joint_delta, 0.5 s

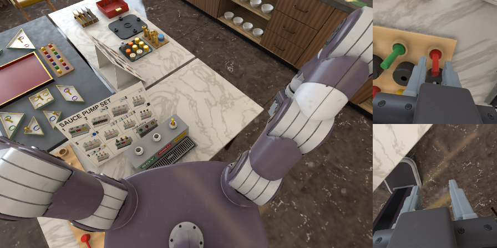R joints 45 38 -8 118 0 32 -45, 331 -456 1070, -1 0 -100, 1 -100 0, 48. L joints 60 20 80 80 -36 0 8, 178 394 854, 0 0 -100, 53 -85 0, 30. Torso joints 837. Base. Camera 5 -9 1694, 46 -7 -89, -15 -99 0

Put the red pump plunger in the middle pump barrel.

L500500500500500501500478 B500500500
